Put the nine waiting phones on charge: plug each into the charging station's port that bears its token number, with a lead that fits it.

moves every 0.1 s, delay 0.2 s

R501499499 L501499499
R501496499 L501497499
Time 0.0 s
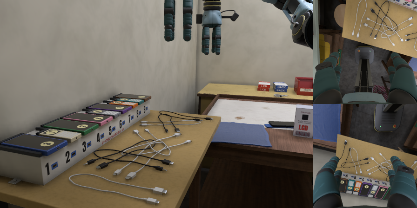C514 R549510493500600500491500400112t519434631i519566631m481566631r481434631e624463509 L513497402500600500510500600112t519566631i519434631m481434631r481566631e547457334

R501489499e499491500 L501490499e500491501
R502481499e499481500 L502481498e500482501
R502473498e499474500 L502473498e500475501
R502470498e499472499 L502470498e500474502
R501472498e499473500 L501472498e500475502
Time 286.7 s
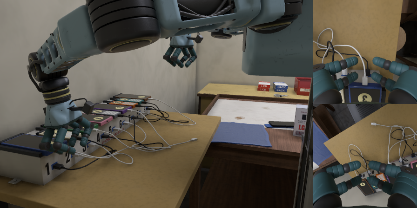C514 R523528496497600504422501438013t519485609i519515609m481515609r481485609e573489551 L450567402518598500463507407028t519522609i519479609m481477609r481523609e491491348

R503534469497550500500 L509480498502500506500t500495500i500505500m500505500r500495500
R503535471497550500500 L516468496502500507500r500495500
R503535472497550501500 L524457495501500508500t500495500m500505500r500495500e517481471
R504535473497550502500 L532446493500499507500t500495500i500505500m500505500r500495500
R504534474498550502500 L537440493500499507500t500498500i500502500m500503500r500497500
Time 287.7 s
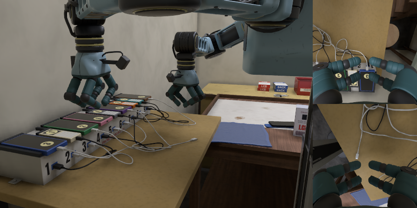C514 R525559471499600499430500571013t519485609i519515609m481515609r481485609e561509539 L467536398499600503464503407013t519515608i519486608m481485608r481515608e504480328

R504533487499504501500 L523466496499500502500
R502520493 L513481498i500496503
R501510497
hold
hold
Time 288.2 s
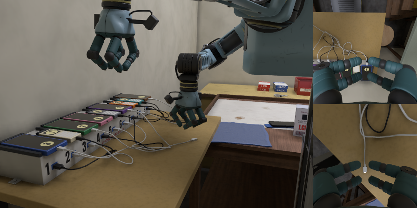C514 R527575463498600499445500583013t519485609i519515609m481515609r481485609e561518533 L479517395493600503464500407012t519514609i519486608m481487609r481513609e510477323

hold
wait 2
R501500501 L502499501
R501500502
hold
hold
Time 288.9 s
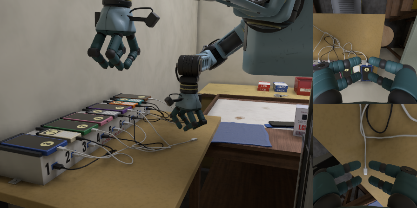C514 R526576463498600498445500583013t519485609i519515609m481515609r481485609e561518533 L479517395494600503464500407013t519514609i519486609m481486609r481514609e510477323

hold
R501505500
R501511501
R501520501
R501525501e502505498
R501526501
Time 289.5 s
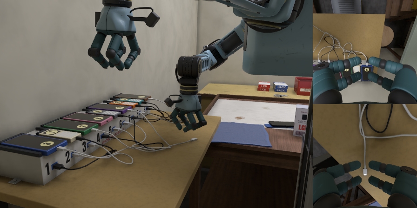C514 R526577463498600498445500583013t519485609i519515609m481515609r481485609e562519533 L479517395494600503464500407013t519514609i519486609m481486609r481514609e509477323

R501522501
R501516501
R501510500
hold
hold
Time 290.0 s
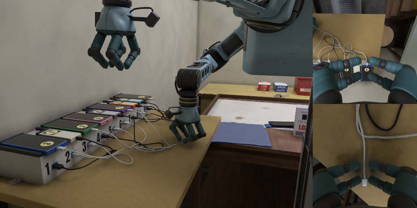C514 R526588464498600498445500583013t519485609i519515609m481515609r481485609e563521531 L479517395494600503464500407013t519514609i519486609m481486609r481514609e509477323

hold
Rt500505500i500495500m500496501r500504501
hold
R501502501t500505500i500495500m500496501r500504501
Rt500505500i500495500m500496501r500504501
Rt500505500i500495500m500496501r500504501
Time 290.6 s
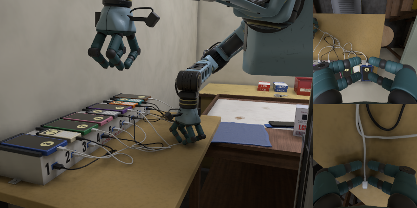C514 R526588463498600498444500583007t519489609i519512609m481512608r481488608e563521531 L479517395494600503464500407013t519514609i519486609m481486609r481514609e509477323

Rt500505500i500495500m500496501r500504501
Rt500505500i500495500m500496501r500504501
Rt500505500i500495500m500501501r500499501
Rt500506499i500494499
hold
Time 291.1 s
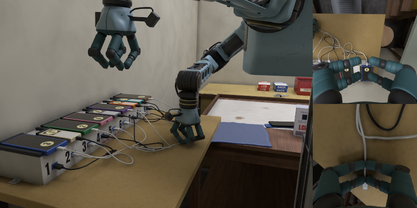C514 R526588463498600498444500583000t519494610i519507610m481508609r481493609e563521531 L479517395493600503464500407013t519514609i519486609m481486609r481514609e509477323

Rt500502498i500497498m500499499r500501499 L501499501
R501503501t500504496i500494495m500495497r500505497
hold
hold
hold
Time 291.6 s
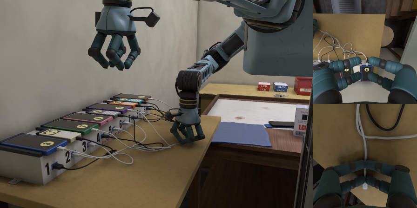C514 R526588463497600498444500583000t519495610i519507610m481507609r481493609e563521531 L479517395494600503464500407013t519514609i519486609m481486609r481514609e509477324

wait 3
R501501501
R501499501
R501494501
R502486501
R502480501
R502480500t500505497i500493496m500496498r500504498
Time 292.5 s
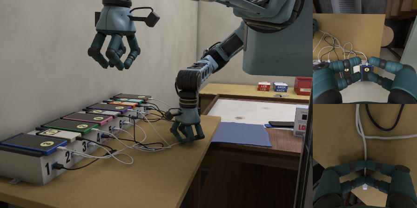C514 R526587464497600498444500583000t519495610i519507610m481506608r481494608e563521531 L479517395494600503464500407013t519514609i519486609m481486609r481514609e509477324

R501485500t500505496i500492495m500496497r500504497
Rt500506496m500495497r500505497
Ri500491494m500495496r500505496
Rt500507495i500490493m500494495r500506495
Rr500507495
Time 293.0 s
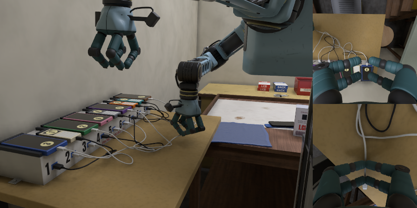C514 R526581464497600498445500583000t519495610i519507610m481506608r481494608e562519533 L479517395494600503464500407013t519514609i519486609m481486609r481514609e509477324

Rt500507494i500489492m500493494r500507494
R500498500500497500500m500492494r500508494
R497496500500491500500t500508494i500488491
R491491500500481500500t500508493m500491493r500508493
R485486501500469501500e485484500
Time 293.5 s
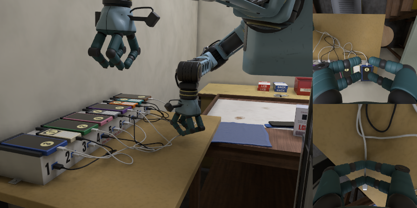C514 R526580464498600498443500582000t519496610i519507610m481506608r481495608e562519533 L479517395494600503464500407013t519514609i519486609m481486609r481514609e509477324

R478481500500459501500i500487489r500509492e481479499
R472478498499454501500t500509493i500486489m500490492r500510492e478477497
R467477496499451500500t500510492i500486488m500489491r500511491
R464476495499450500500i500485488
R462478493499450500500t500510491i500485487m500488490r500512490
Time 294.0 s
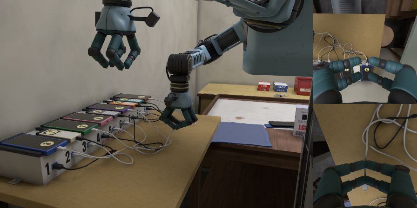C514 R518574463498600497410500543000t519496610i519507610m481506608r481495608e556513532 L479517395494600502464500407013t519514609i519486609m481486609r481514609e509477324

R461480490499450500500i500484487
R460485487499450500500t500511491i500484486m500487489r500513489
R458488485499449501500t500511490i500483485m500487488r500513488
R458492485499449501500m500486488
R459495486499449500500t500512489i500483484m500486487r500514487e476485465
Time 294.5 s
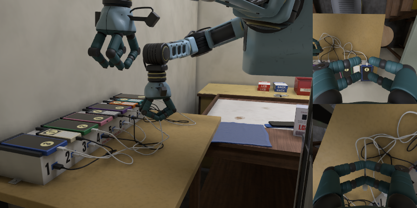C514 R500565459502600495405501470000t519496610i519507610m481506608r481495608e545505525 L479517395493600502464500407013t519514609i519486609m481486609r481514609e509477324

R460498489500451499500i500482484m500485487e479489462
R462502493500455499500i500482483m500485486r500515486e481491461
R467506497500463499500t500513488r500515485
R472510501500474499500i500481482m500484485r500516485
R479510504500485500500t500513487i500481481m500484484r500516484
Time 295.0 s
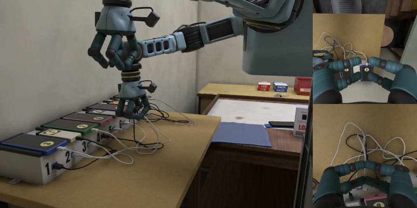C514 R482564454508600497449502414000t519496610i519506610m481506608r481495608e534500510 L479517395493600502464500407013t519514609i519486609m481486609r481514609e509477324

R486508504t500514487
R493504504i500480480m500483483r500517483
Rt500514486i500480479r500517482
R500500502m500482482
hold
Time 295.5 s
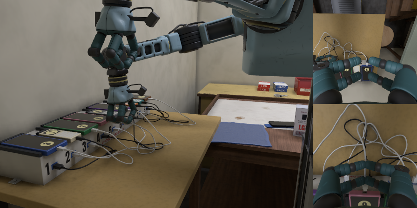C514 R475568455509600499466502406000t519496610i519506610m481506608r481495608e531500500 L479517395493600502464500407013t519514609i519486609m481486609r481514609e509477324

R501500501500500501500
hold
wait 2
R500499501499500499500
R499499501498500499500
R497499502498500499500
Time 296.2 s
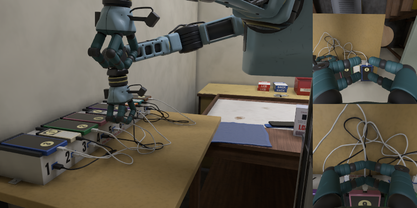C514 R474568456508600499466502406000t519496610i519506609m481506608r481495608e531500501 L479517395494600503464500407013t519514609i519486609m481486609r481514609e509477324

R497500502
R497500502
R498499501
R499499501
hold
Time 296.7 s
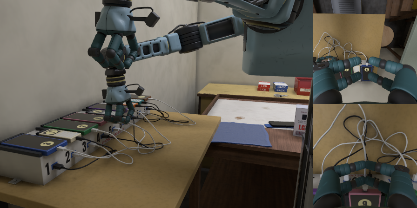C514 R473568456509600497466500406000t519496610i519506609m481506608r481495608e531500499 L479517395494600503464500407013t519514609i519486609m481486609r481514609e509477324

hold
hold
R502499501
hold
R503499501
R502499501
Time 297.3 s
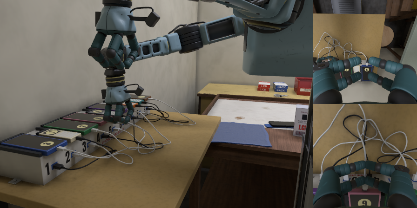C514 R472568456509600497466500406000t519496610i519506609m481506608r481495608e531500499 L479517395494600503464500407013t519514609i519486609m481486609r481514609e509477324

R501499502
R500499502
hold
hold
hold
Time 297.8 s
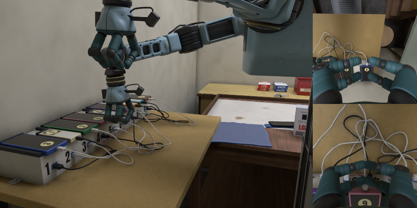C514 R473568456509600497466500406000t519496610i519506609m481506608r481495608e531500499 L480517395493600503464500407013t519514609i519486609m481486609r481514609e509477324

hold
R501499501
R502499501
R503499501
R502499501
R501499501
R500499501
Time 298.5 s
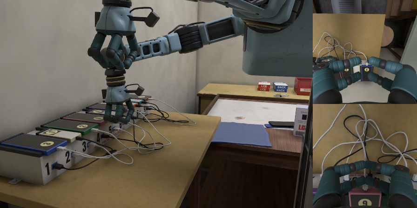C514 R473568456509600497466500406000t519496610i519506609m481506608r481495608e531500500 L479517395494600503464500407013t519514609i519486609m481486609r481514609e509477324

R499499502
hold
hold
hold
R499499502499500500500
R497499502499501500500
